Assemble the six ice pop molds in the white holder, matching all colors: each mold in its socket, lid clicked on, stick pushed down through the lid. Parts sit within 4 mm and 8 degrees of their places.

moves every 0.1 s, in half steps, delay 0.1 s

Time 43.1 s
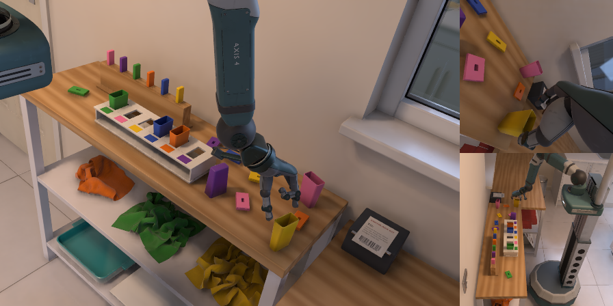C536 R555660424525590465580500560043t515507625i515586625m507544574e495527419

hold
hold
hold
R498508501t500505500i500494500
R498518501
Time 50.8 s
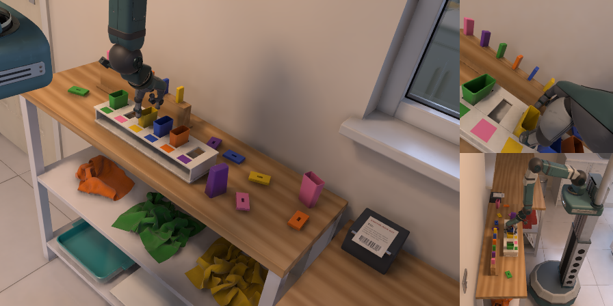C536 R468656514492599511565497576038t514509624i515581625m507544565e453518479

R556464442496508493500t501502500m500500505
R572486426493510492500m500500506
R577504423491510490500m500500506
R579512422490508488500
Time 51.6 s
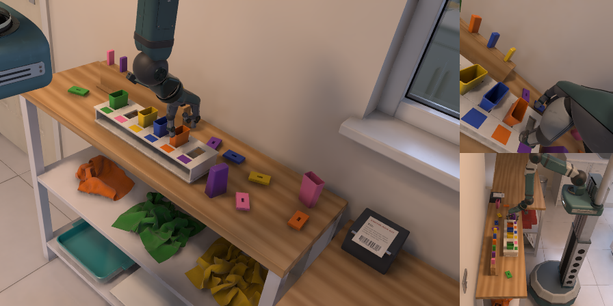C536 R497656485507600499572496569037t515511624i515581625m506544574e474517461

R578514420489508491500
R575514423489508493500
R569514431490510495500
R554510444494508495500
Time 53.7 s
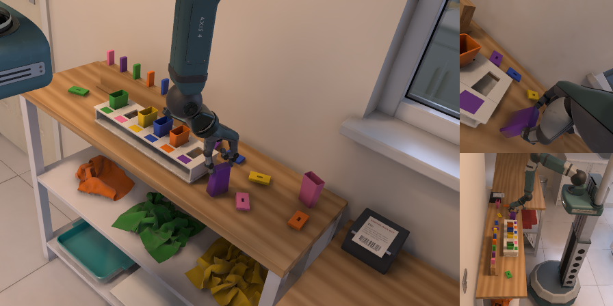C536 R521661463510599492583496556027t515517624i515574625m506544570e486522444

R573464480529550512500m500500497
R580470476533556513500
R580480474534556511500m500501498
R578500474534554509500
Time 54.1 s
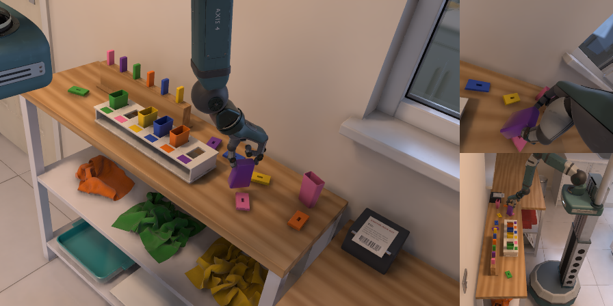C536 R539655459502599515599496515027t515517624i515574626m506544567e489519437

R570522477530548510500
R549538483523536508500
R524542489516524504500
R507528494508512500500
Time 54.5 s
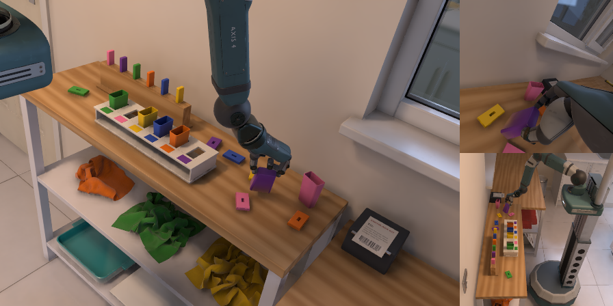C536 R547662457502596529600500492028t515517624i515574626m506545566e492528433

hold
hold
R499500498
R500502500
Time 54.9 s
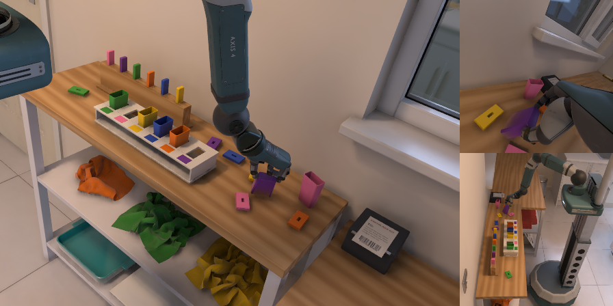C536 R548663457503595530600500490028t515517624i515574626m506545566e492530433

R501512498
R502524493498500501500
R501530475492496500500
R502530460485490500500
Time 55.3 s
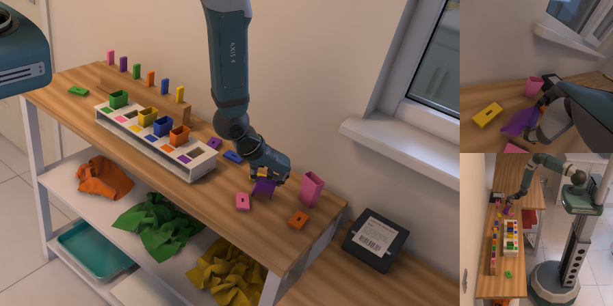C536 R548667455503596528600500492028t515517624i515574626m506545566e493533432

R510528464475476499500
R518526476466462500500t501507500i500493499m500500499
R527524486461454497500
R529526491463452494500
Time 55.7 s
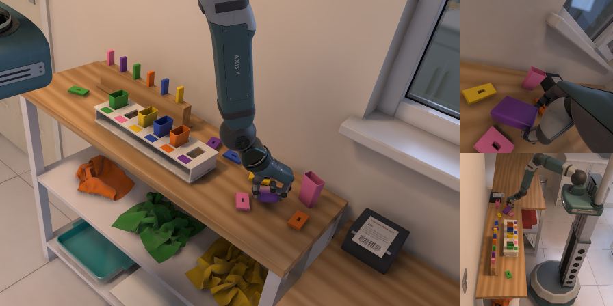C536 R551673448500600507599499515028t515517625i515574625m506545565e494538429

R530528495464452490500
R527530500465452488500
R528532508466452485500
R527530513467452481500
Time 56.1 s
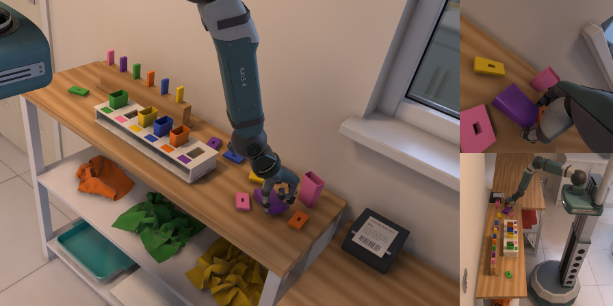C536 R558679447510598483587500549028t516517625i515574625m506545565e494546430

R522522516468454478500
R519512521469454474500
R513506523470456469500
R511506522471458467500
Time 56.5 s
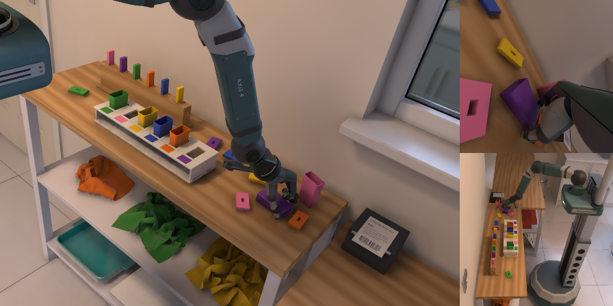C536 R563682451535588469566500575028t516517625i515574625m506545565e493553433

R506506521473464464500
R504506520477470465500t500505499i501495499
R502502512487482477500t500502500i500498500
Rt500499500i500501500
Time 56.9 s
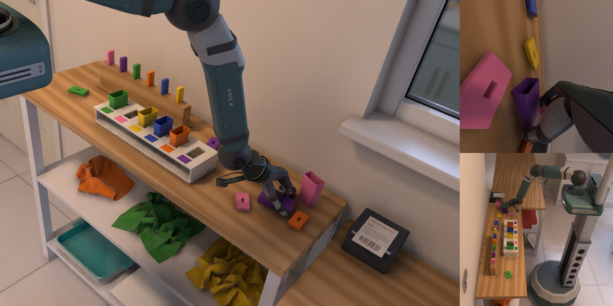C536 R565682454561572466549500587029t515516625i515575625m506545565e492559435

R501498502t500497500i500503500
R500496500500500500500t500495500i500505500
Rt500491500i500510500m500499504
Rt500495500i500507500m500500506
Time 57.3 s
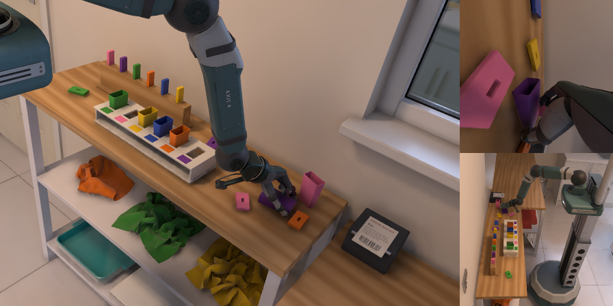C536 R565681454561572466548500587039t515510625i515583626m506544567e492558435

Rm500499507
Rm500500505
R500494500
R497470503
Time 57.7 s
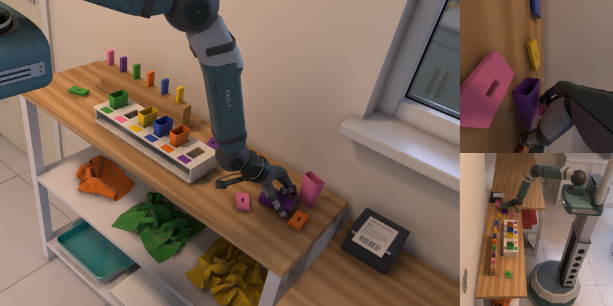C536 R565681454561572466549500587040t515509625i515584625m506544573e492558435

R485448507502500501500t500499500i501502500m500500501
R456456521504498505500
R431480533507496508500i500501500
R430500531506496507500
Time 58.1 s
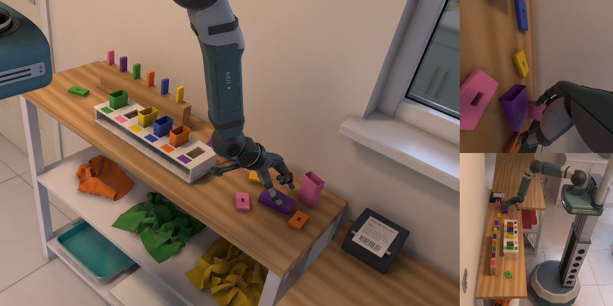C536 R556673458559575469547499588042t515508625i515586625m506544574e492547439

R449508524503496503500
R474508512
hold
hold
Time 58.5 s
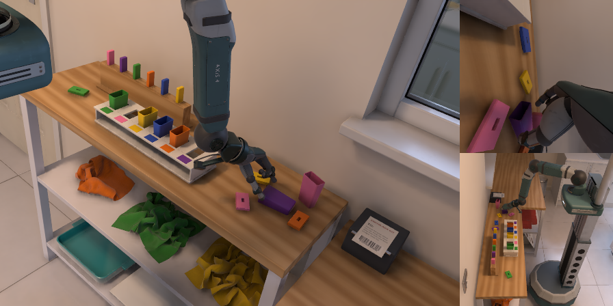C536 R550674462559576472546498589042t515508625i515586625m506544574e490546442

hold
R504512505508508512500t499503500i500495500
R507524508513516521500
R504528507510512518500t500503500i500495500
R501526504t500503500i500495500
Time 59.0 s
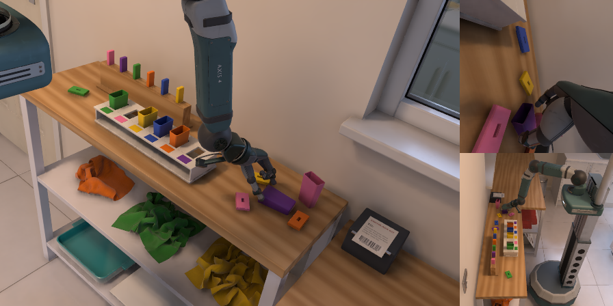C536 R550678463549582472552498586037t515510625i515582625m506544574e490549442

R498516501i500495500
Rt500503500i500495500
Rt500499500i500499500
Rt501504499i501496499m500500499
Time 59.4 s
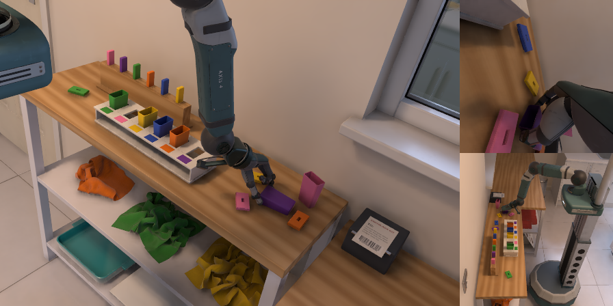C536 R550681463548583472552498585034t514512625i515578626m506544574e490550442

Rt501506499i501495499m500500497
Rt501507499i501494499
R502496499502502499500i500494500m500500497
R502480499511510503500m500500497
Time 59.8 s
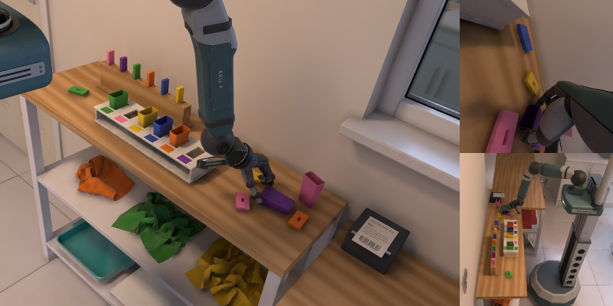C536 R550681463548583473553498585033t515513624i515577625m506544571e490550442

R503464497520520504500m500500497
R505454494531530507500m500500497
R508452491542540508500
R509456489547544509500m500500497
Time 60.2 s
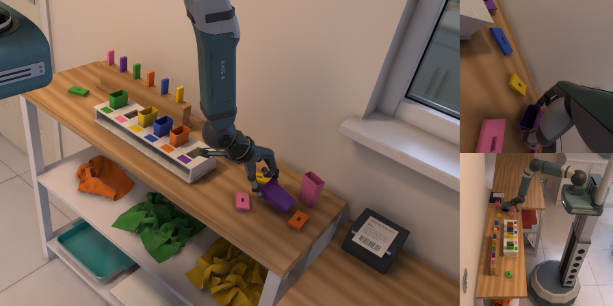C536 R551672462539590483569484570033t515513624i515577626m506544567e491543440

R509462487547544511500
R508464485549542510500
R508466485548542508500
R508468485548540508500
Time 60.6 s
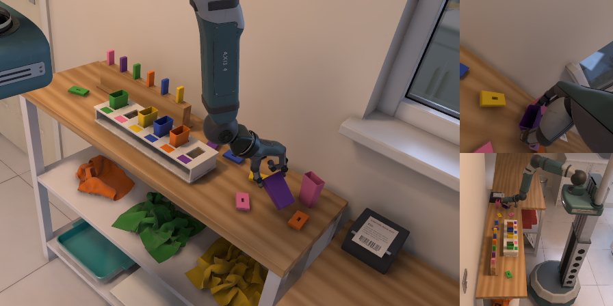C536 R552665461530595505588470537033t515513624i515577626m506544565e492537437

R508468485550540508500
R508470485550540508500
R507470483552538507500
R507470483552538507500
